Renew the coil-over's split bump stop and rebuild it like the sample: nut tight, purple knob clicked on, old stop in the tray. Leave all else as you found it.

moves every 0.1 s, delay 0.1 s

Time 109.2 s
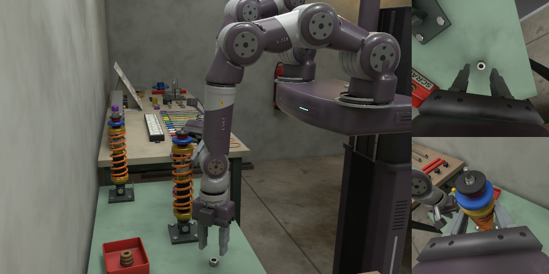C516 R483587490455554429415500553058e527489541 L505635454500600500589500454046e519508458

R502504501
R501501501
R501499501
R501500501500500500526
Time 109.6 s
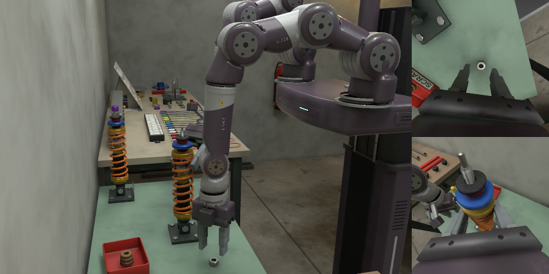C516 R483590490455554429415500553058e526492540 L505635454500600500589500454046e519508458

hold
hold
hold
hold
hold
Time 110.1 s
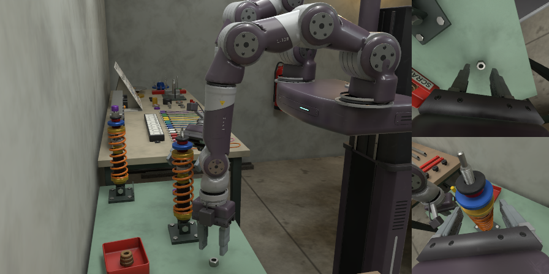C516 R483590490455554429415500553084e526492540 L505635454500600500589500454046e519508458

R501499500
hold
hold
L500499501
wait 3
R503497503 L501502500500503500492
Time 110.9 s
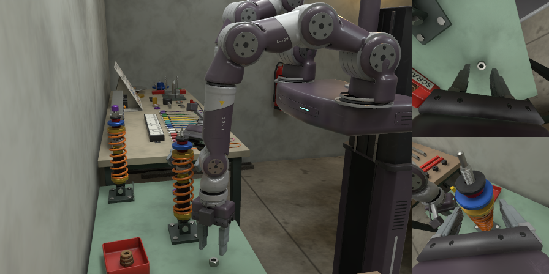C516 R483590490455554429415500553084e526492540 L505635455500600500589500454046e519508458

R505494507 L501505500500506500500
R508491511 L502509499499509500500
R510488515 L502512499499512500500
R511487516 L501512499500513500500
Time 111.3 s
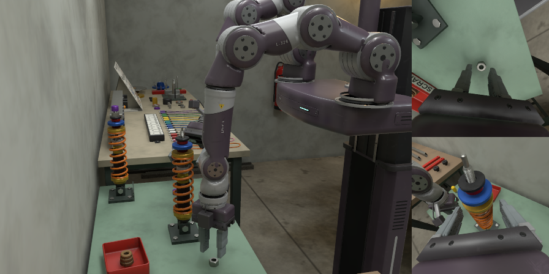C516 R485588493455554429415500553084e527490542 L505637454500600499585500447038e519511458

R510487516 L501511500500513500500
R510488515 L501510500500510500500
R509489513 L501508500500507501500
R507492509 L501506500500504501500
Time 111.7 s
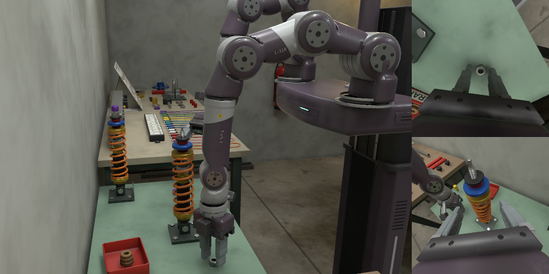C516 R489583500455554429415500553084e530484547 L505643454500600499574499433038e519516458

R504494506 L500503500
R502497503
L500499500500500500500
hold
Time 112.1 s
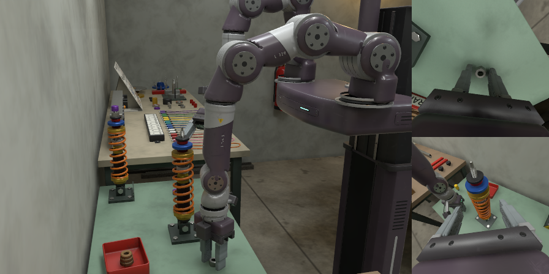C516 R491580503455554429415500553084e531482549 L505645454500600499572500430038e519518457

hold
L501499500500500500462
hold
hold
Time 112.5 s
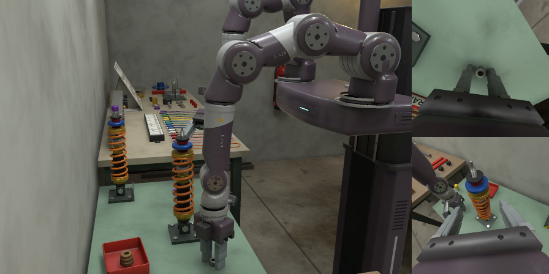C516 R491580503455554429415500553084e531482549 L505645454500600499572500430021e519518457

hold
hold
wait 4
R500499501
hold
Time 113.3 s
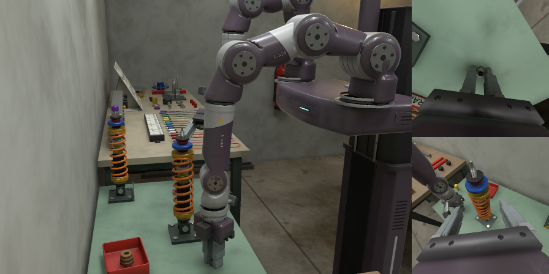C516 R491580503455554429415500553084e531482549 L505645454500600500572500430021e519518457

hold
hold
R500500504502497500476 L501492501
R498502509504494501500 L501484501500499500500
R496503514506491502500 L501476501500497500500
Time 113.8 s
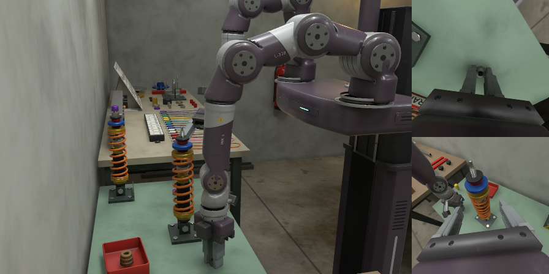C516 R491580503456555429414499552069e530482550 L505643454500600500572500430021e519517457

R494504518508489502500 L500469501500493500500
R494504521510487502500 L500465503500489500500
R494505521510487502500 L500465504500486499500
R494505521509488502500 L499466504500484499500
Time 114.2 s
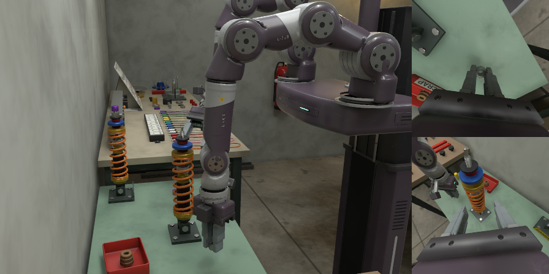C516 R488582511466562429407491537060e527481555 L505631455499600499578500438021e520505458

R493505521509488503500 L499466504500483500500
R493504521510487503500 L499466504500484500500
R494504520510487502500e496500508 L499466504500484500500e503484503
R493504521510488502500 L499465504500484500500
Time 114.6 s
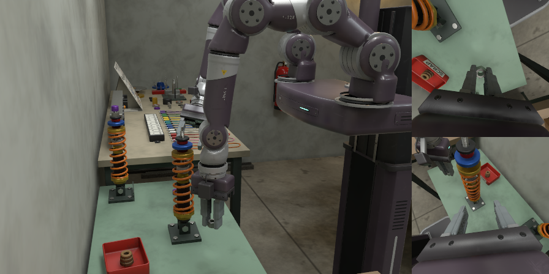C516 R485585520477571433403484517060e523480560 L504617456500600499591500458021e523491460

R493505521510488502500 L500465504500484500500
R494505521510487502500 L499466504500484500500
R493505522510487503500 L499466504501484499500
R492504522509487503500 L499466503501484499500
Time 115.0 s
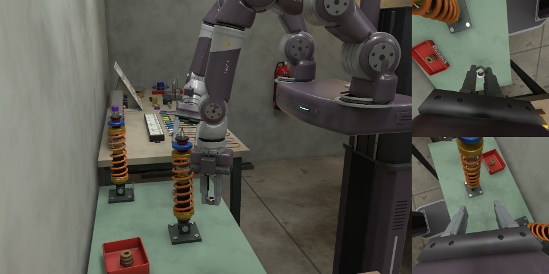C516 R482587529486580441402480496060e520479563 L503602458499600499598501481021e527478462

R493504521509488502500 L499466503500484500500
R493504521510488502500 L499466504500484500500
R493504521510487503500 L499466504500484500500
R493504522510487503500 L499466504500484500500
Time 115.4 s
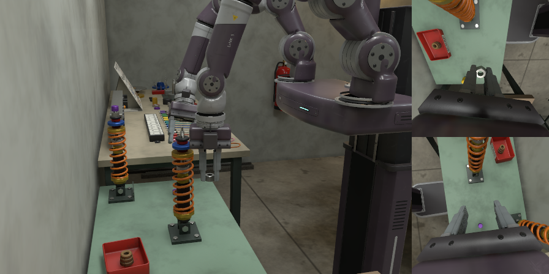C516 R478589539494587451406479475060e516480566 L502587460499600500600501505021e534467464

R493504522510488502500 L499466504500485500500
R492505521510488502500 L499466504500484499500
R493506521510487502500 L498467504500484499500
R494509519510487503500 L497469506500484500500
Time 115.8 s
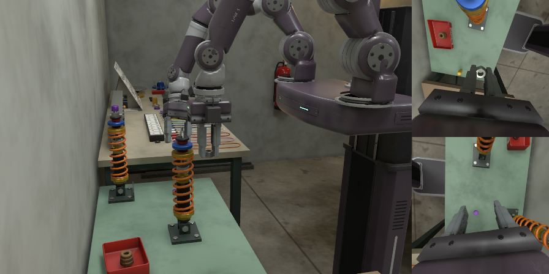C516 R475592548499593463413481455060e513480567 L501573462500600499596500529021e542458466

R495512516509488503500 L496472508500484500500
R496515514509488503500 L495476511500484500500
R497519512510488502500 L493480514500485500500
R497524509510487502500 L490484517500485500500
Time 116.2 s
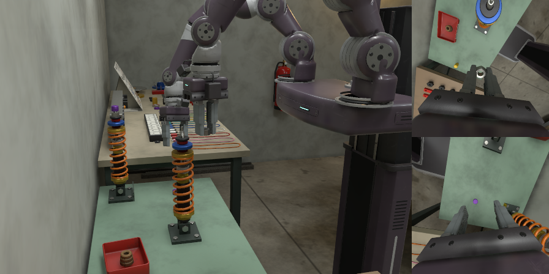C516 R472597556501597476424486437060e510484567 L499561465500600499586500551021e548452468

R499527507510487503500 L488487519501484501500
R500530505510488503500 L487492522501484501500
R501533503510488503500 L486495524500484500500
R501534502508490502500 L485497526500484500500
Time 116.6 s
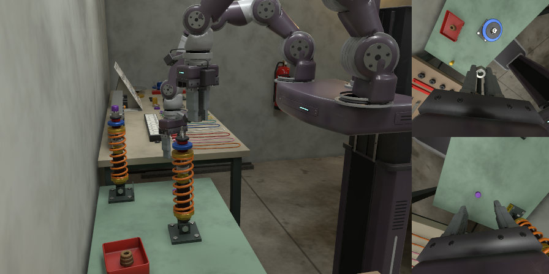C516 R471609559502600491438494422060e506492564 L494555474500600499572501570021e548452472

R501534501505493502500 L483499528501484501500
R501533500503496502500 L484500528501487501500
R502531500 L486500526500491501500
R502522500 L490500519
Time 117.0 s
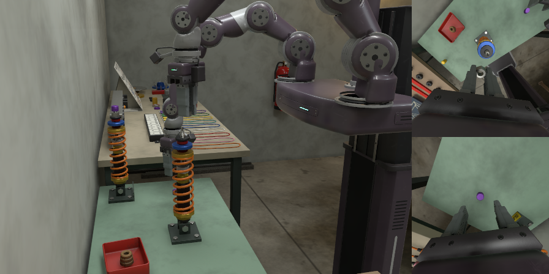C516 R471624560500600500447500415060e502505561 L487555485500600499554500584021e543456478

R502513500 L494500511
R501506499 L498499504501500500500
R501501499
hold
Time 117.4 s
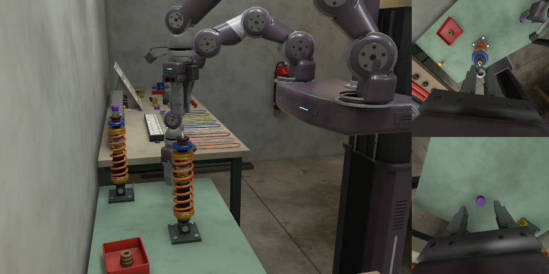C516 R471631560500600500447500415060e501512561 L483555492500600499551501586021e541458481

hold
hold
L501499500
hold
L501501499
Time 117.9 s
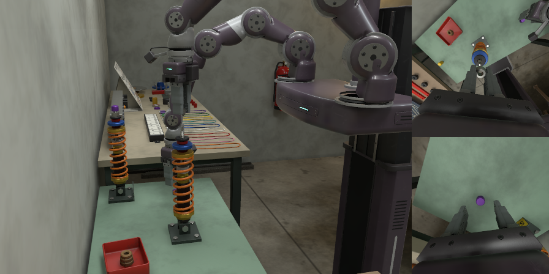C516 R471631560499600500447500415060e501512561 L483555491500600500551500586021e541458481

L502505498
L502510498
L502515498
L502517498
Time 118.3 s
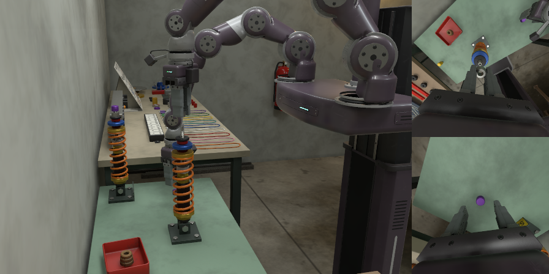C516 R471631560499600500447500415060e501512561 L483558491500600500551500586021e540459481

L501517499
L501515499
L501513499
L501511499
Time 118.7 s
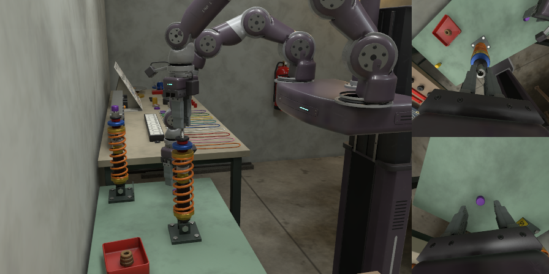C516 R471631560499600500447500415060e501512561 L483565491500600500551500586021e537463481

L501509500
L501507500
L501503500
L500501500
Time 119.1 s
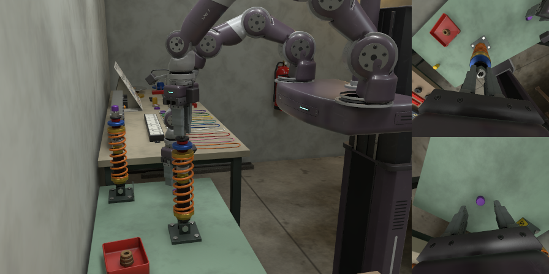C516 R471631560499600500447500415060e501512561 L484570491500600500551500586021e535465482

hold
hold
hold
L500501500500522500500
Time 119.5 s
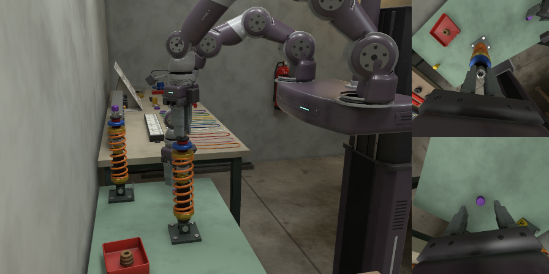C516 R471631560499600500447500415060e501512561 L484570491500600500551500586021e535465482

L500501500500545500500
L500501500500555500500
L500501500500555500500
L501501500500555500500
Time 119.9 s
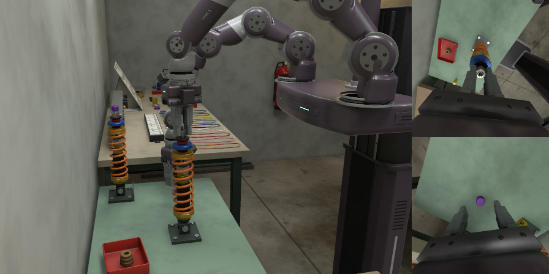C516 R471631560499600500447500415060e501512561 L484570491500600499592500540021e535465482

L501501500500556499500
L501501500500556499500
L501501500500556499500
L501501500500555499500
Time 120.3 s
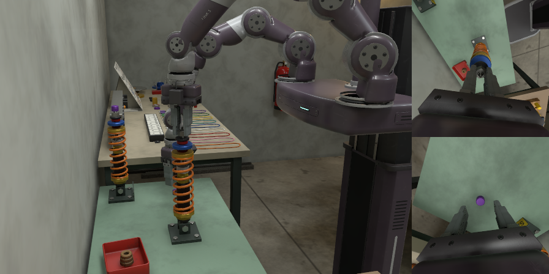C516 R471631560499600500447500415060e501512561 L483570491500600500592500460021e535465482

L502501500499555499500
L502501500499555499500
L502501500499556499500
L502501500499556499500
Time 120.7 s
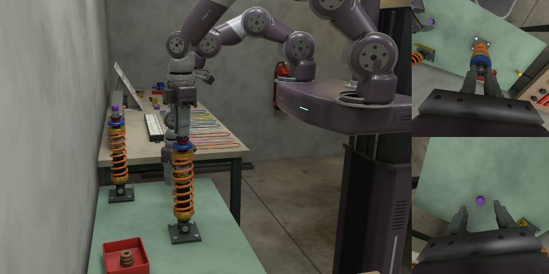C516 R471631560499600500447500415060e501512561 L483570491499600500534500406021e535465482

L502501500499556499500
L502501499499556499500
L502501499499556499500
L502501499499555499500
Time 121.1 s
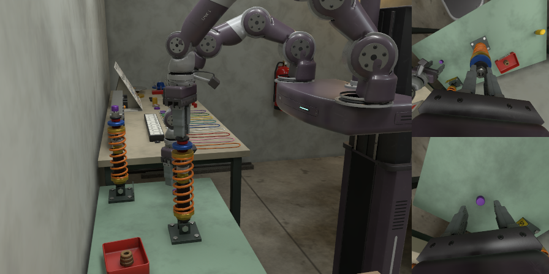C516 R471631560499600500447500415060e501512561 L483570491499600501454500411021e535465481

L502501499499555499500
L502501499499556500500
L502501498499555500500e497500502
L501501498498555500500
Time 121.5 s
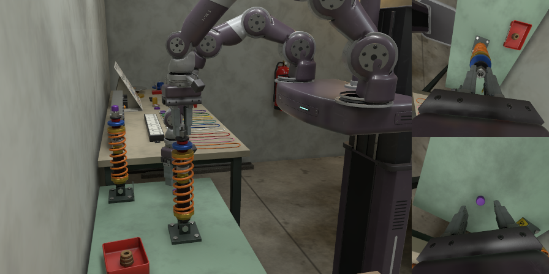C516 R471631560499600500447500415060e501512561 L483570491500600501404500473021e535465481

L501501498498555500500
L501501498499556500500
L501501498499556500500
L501501498499556500500
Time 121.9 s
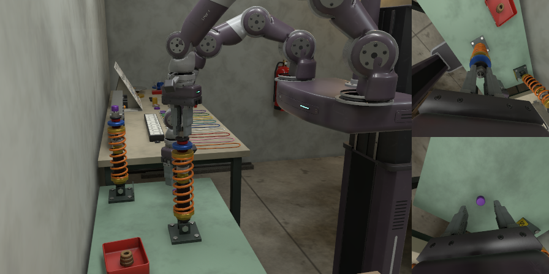C516 R471631560499600500447500415060e501512561 L484570491500600500414500552021e535465482

L500501498499556500500
L500501499499555500500
L500501499499551500500
L500501499499533500500
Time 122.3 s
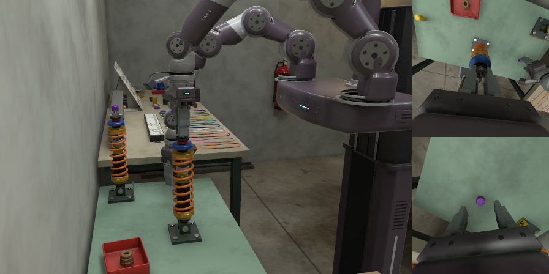C516 R471631560499600500447500415060e501512561 L484570491500600500479500598021e535465482

hold
hold
L500501499499501500500
hold
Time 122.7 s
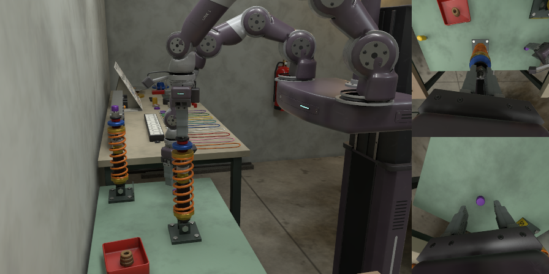C516 R471631560499600500447500415060e501512561 L484570491500600500498500600021e535465482

hold
L500501499499500500510
L500501499499500500509
hold
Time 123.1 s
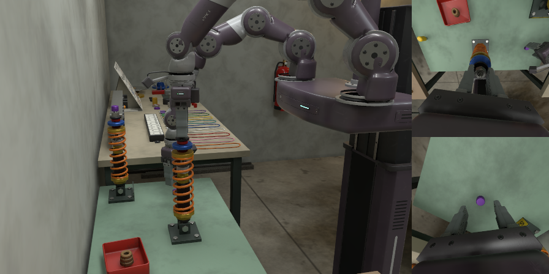C516 R471631560499600500447500415060e501512561 L483570491500600500499500600030e535465482

hold
L502498500500496501500
L502498500500477501500
L502499499500457500500
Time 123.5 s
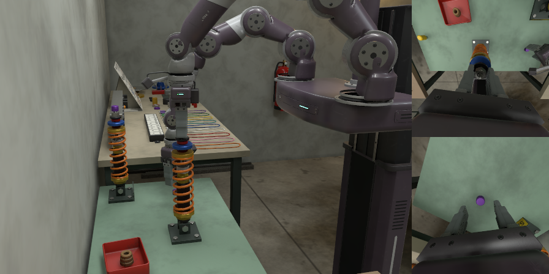C516 R471631560499600500447500415060e501512561 L483570491500600500492500600030e535465482

L501500499500448500500
L501500499500447500500
L501499499500446501500
L502499499500446501500
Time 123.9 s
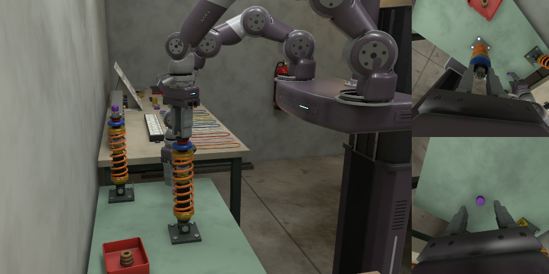C516 R471631560499600500447500415060e501512561 L483571491500600499426501567030e534465482

L502499500500446501500
L501499500500446500500
L501499500500446500500
L501500499500446501500
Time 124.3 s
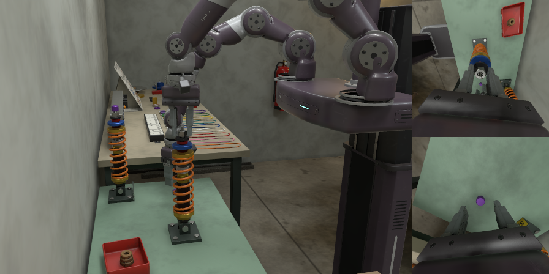C516 R471631560499600500447500415060e501512561 L483570491500600499400500493030e535465482

L501500499500446501500
L502499499501446501500
L501499500501446501500
L501499500500446500500
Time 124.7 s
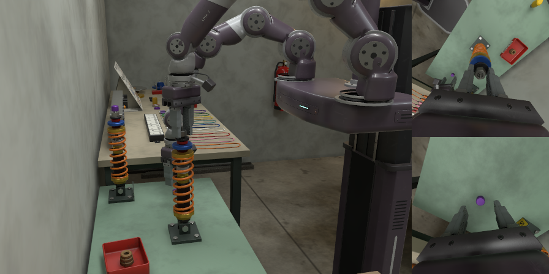C516 R471631560499600500447500415060e501512561 L484571491500600500436499423030e535465482

L501499499500446500500
L501499499500446501500
L501499499500446501500
L502499500501446501500
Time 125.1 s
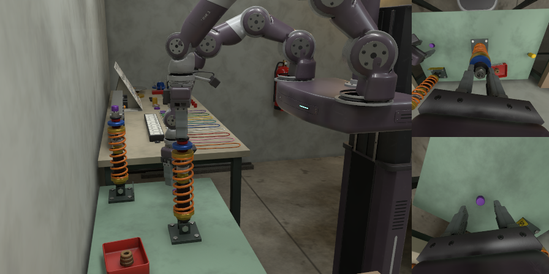C516 R471631560499600500447500415060e501512561 L483571491500600499511499401030e535465482

L502499500501446501500
L501499499500446500500
L501499499500446500500
L501499500500446501500
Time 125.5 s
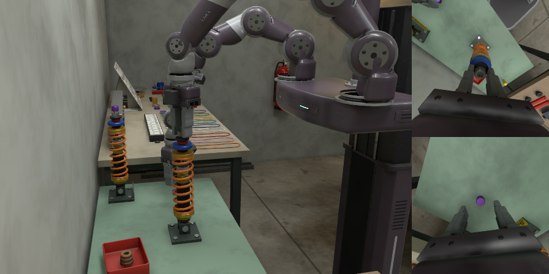C516 R471631560499600500447500415060e501512561 L483570491500600499579499439030e535466482

L501499500500446501500
L502499499500445501500
L502500499500446501500
L501499499501450501500
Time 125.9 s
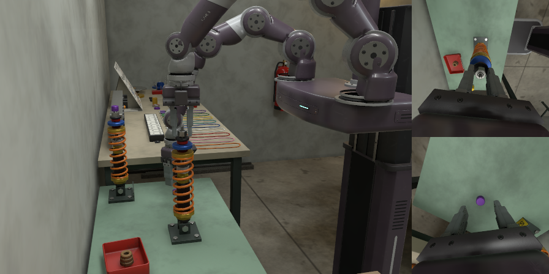C516 R471631560499600500447500415060e501512561 L483570491500600499599500516030e535466482

L501499500501468500500
L501499500500488500500
hold
L501499499500501500470
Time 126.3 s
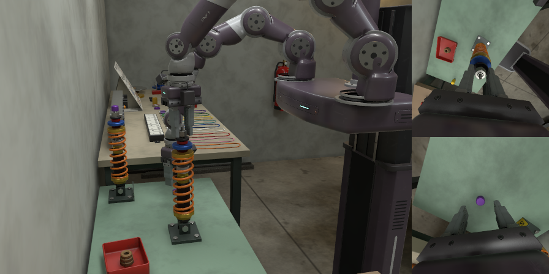C516 R471631560499600500447500415060e501512561 L483571491500600500585500552030e535466482

hold
hold
L501499499500500501500
L501499499500504501500
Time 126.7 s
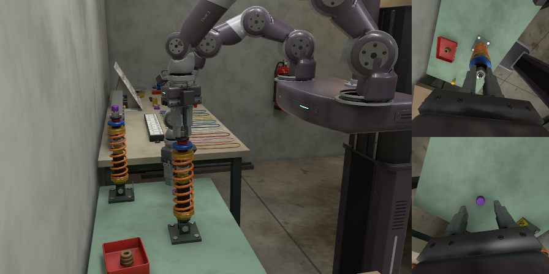C516 R471631560499600500447500415060e501512561 L483571491500600500586500551021e535466482

L501499499500522500500
L501499499500542500500
L501499499500552500500
L501499499500554500500
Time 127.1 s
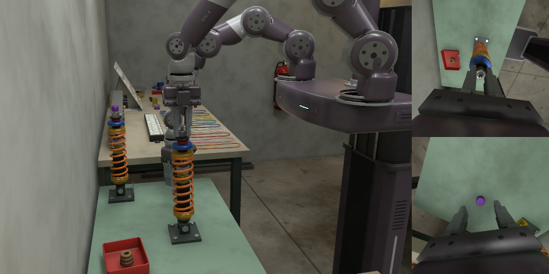C516 R471631560499600500447500415060e501512561 L483571491500600500599500512021e535466482

L501499499500554500500
L501499499500553499500
L501499499499553499500
L501499499499554499500
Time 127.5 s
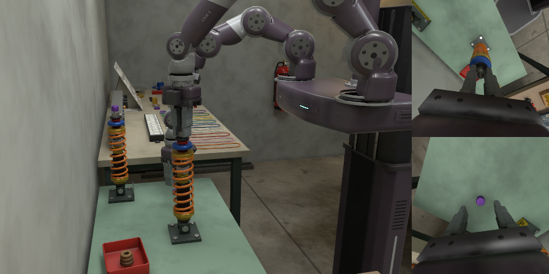C516 R471631560499600500447500415060e501512561 L483571491500600500578500437021e535466482

L501499499499554499500
L501499499499554499500
L501499499499554499500
L501499499499554499500
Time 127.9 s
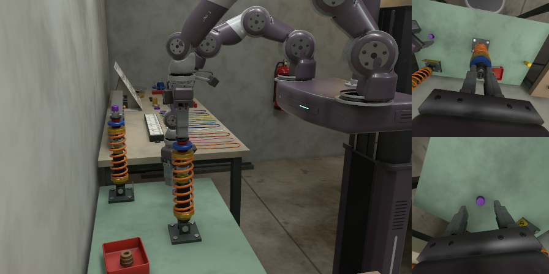C516 R471631560499600500447500415060e501512561 L483571491500600500509500400021e535466482

L501499499499554499500
L501499499499554499500
L501499499499554500500
L501499499499554500500
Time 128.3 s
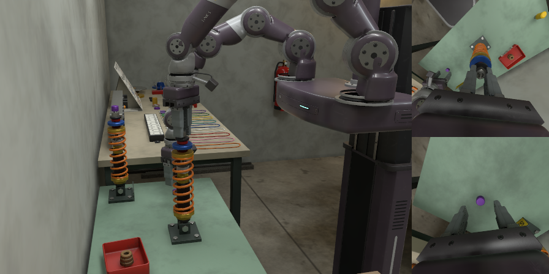C516 R471631560499600500447500415060e501512561 L483571491500600500434500424021e535466481

L501499499499554500500
L501499499499554500500
L501499499499554500500
L501499499499554500500
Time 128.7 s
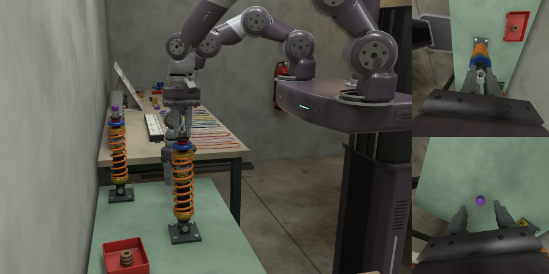C516 R471631560499600500447500415060e501512561 L483571491500600501400500495021e535466481

L501499499499554500500
L501499499499554500500
L501499499499554500500
L501499499499554500500
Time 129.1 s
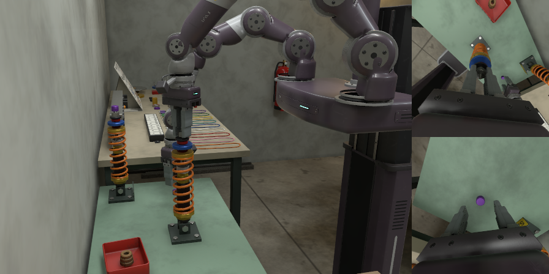C516 R471631560499600500447500415060e501512561 L483571491500600500427500569021e535466481

L501499499499554500500
L501499499499550500500
L501499499499532500500
hold
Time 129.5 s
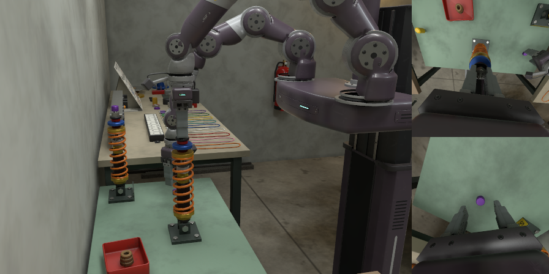C516 R471631560499600500447500415060e501512561 L483571491500600500492500600021e535466482

hold
hold
L501499499499500501510
L501499499499500501509
hold
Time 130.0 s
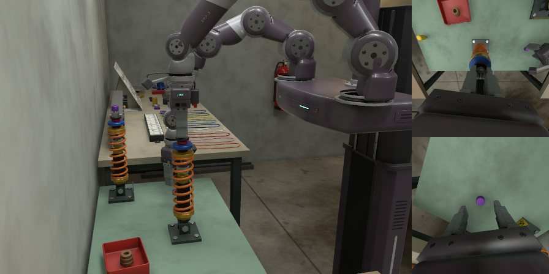C516 R471631560499600500447500415060e501512561 L483571491500600500497500600021e535466482

hold
L501499500500488500500
L501499500500467500500
L502500499500452500500
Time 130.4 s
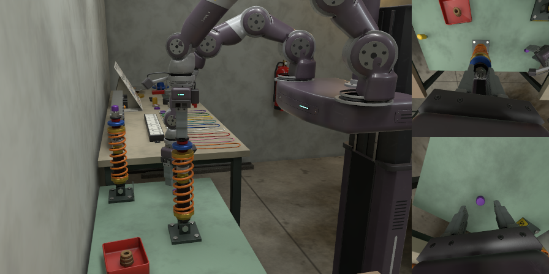C516 R471631560499600500447500415060e501512561 L483571491500600500490500600030e535466482

L502500499500446501500
L501499499500445501500
L501499500500446500500
L501499500500446500500
